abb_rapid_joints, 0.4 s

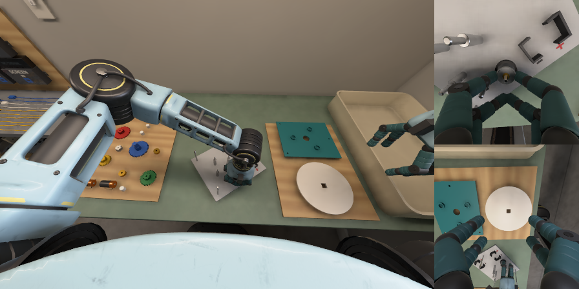R joints 124 102 -99 126 -81 114 26, 311 -415 1038, 0 0 -100, -100 0 0, 64, tips 19 -40 131, 19 40 131, -19 40 131, -19 -40 131. L joints 96 2 -112 106 -89 68 6, 313 -63 836, 0 1 -100, -12 -99 -1, 20, tips 19 17 130, 19 -19 131, -19 -4 126, -19 5 126. Torso joints 664. Base. Camera 123 1 1351, 55 3 -84, 4 -100 0
T_ROB_R: MoveAbsJ [124.3,101.6,-99.0,125.5,-80.7,114.0,26.4], vmax, fine, tool0;
T_ROB_R: g_MoveTo 63.8;
T_ROB_R: Set_thumb [18.6,-40.2,131.4];
T_ROB_R: Set_index [18.6,39.7,130.9];
T_ROB_R: Set_middle [-18.6,39.7,130.9];
T_ROB_R: Set_ring [-18.6,-39.8,131.0];
T_ROB_L: MoveAbsJ [96.5,1.7,-111.7,105.5,-89.3,67.9,5.6], vmax, fine, tool0;
T_ROB_L: g_MoveTo 19.7;
T_ROB_L: Set_thumb [18.6,17.1,130.4];
T_ROB_L: Set_index [18.6,-18.9,130.8];
T_ROB_L: Set_middle [-18.6,-3.8,126.1];
T_ROB_L: Set_ring [-18.6,5.2,126.2];
Set_torso [664.0];
Set_base [0.0,0.0,0.0];

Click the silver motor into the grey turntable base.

T_ROB_R: MoveAbsJ [124.3,101.4,-99.1,125.2,-80.8,113.9,26.3], vmax, fine, tool0;
T_ROB_R: g_MoveTo 64.3;
T_ROB_R: Set_thumb [18.6,-40.0,130.5];
T_ROB_R: Set_index [18.6,40.1,130.7];
T_ROB_R: Set_middle [-18.6,40.1,130.7];
T_ROB_R: Set_ring [-18.6,-40.2,130.7];
T_ROB_L: MoveAbsJ [95.7,1.4,-112.4,104.8,-90.0,67.3,5.5], vmax, fine, tool0;
T_ROB_L: g_MoveTo 5.1;
T_ROB_L: Set_thumb [18.6,-20.0,105.9];
T_ROB_L: Set_index [18.6,33.0,83.4];
T_ROB_L: Set_middle [-18.6,32.4,90.8];
T_ROB_L: Set_ring [-18.6,-31.3,90.9];
Set_base [0.0,0.2,0.0];
